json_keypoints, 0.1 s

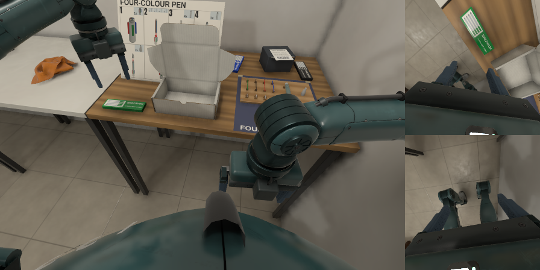R 276 -83 828, 0 0 -100, 0 -100 0, 110. L 556 303 913, -1 0 -100, 61 -79 0, 68. Base. Camera 107 6 1201, 66 5 -75, 8 -100 0
{"right": {"points": [276.3, -83.0, 948.5, 276.3, -18.1, 828.4, 276.3, -148.1, 828.5]}, "left": {"points": [556.7, 303.0, 1033.0, 582.7, 267.8, 912.9, 528.5, 337.7, 913.2]}, "base": [0.0, 0.0, 0.000]}

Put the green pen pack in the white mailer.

{"right": {"points": [276.4, -82.9, 947.9, 276.4, -18.0, 827.9, 276.5, -148.0, 828.0]}, "left": {"points": [576.5, 310.1, 1012.1, 613.1, 286.7, 892.1, 540.2, 334.0, 892.1]}}
